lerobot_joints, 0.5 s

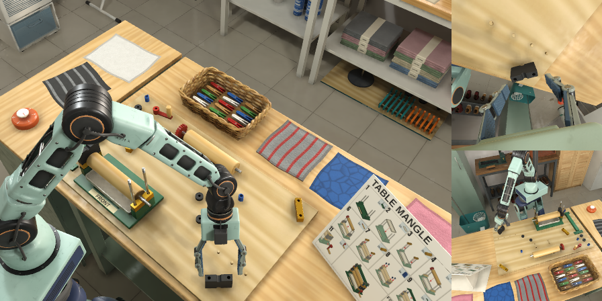R joints 46 35 -15 105 -19 45 -69, 194 -459 108, -34 -17 -93, 41 -91 1, 92. Torso joints 415. Base. Camera -270 -619 1253, 58 20 -79, 37 -93 3
{"j1.pos": 46.3, "j2.pos": 35.1, "j3.pos": -14.9, "j4.pos": 104.6, "j5.pos": -19.3, "j6.pos": 44.9, "j7.pos": -68.7, "grip.pos": 67, "t1.pos": 415.2, "forward.pos": 0.0, "left.pos": 0.0, "turn_left.pos": 0.0}

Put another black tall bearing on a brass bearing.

{"j1.pos": 46.2, "j2.pos": 37.9, "j3.pos": -15.1, "j4.pos": 105.0, "j5.pos": -19.5, "j6.pos": 42.3, "j7.pos": -67.3, "grip.pos": 67, "t1.pos": 415.2, "forward.pos": 0.1, "left.pos": 0.0, "turn_left.pos": 0.0}
